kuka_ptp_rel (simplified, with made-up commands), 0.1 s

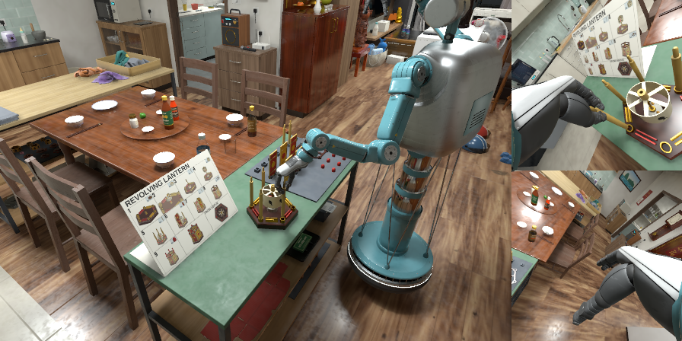R joints 121 21 -60 83 77 -115 57, 460 -109 691, 0 0 -100, 100 0 0, 96, tips 15 -12 123, 21 106 124, 4 106 125. L joints -13 28 70 94 17 -74 15, 150 746 196, 1 4 -100, -26 -97 -4, 5, tips 15 -40 125, 21 -60 126, 4 -60 126. Torso joints 403. Base. Camera -550 1433 927, 65 -51 -55, -62 -79 0

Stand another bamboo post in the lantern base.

L: PTP_REL {A1 0.02, A2 0.01, A3 -0.01, A4 -0.18, A5 0.06, A6 0.01, A7 -0.02}
L: GRIP(0.0)
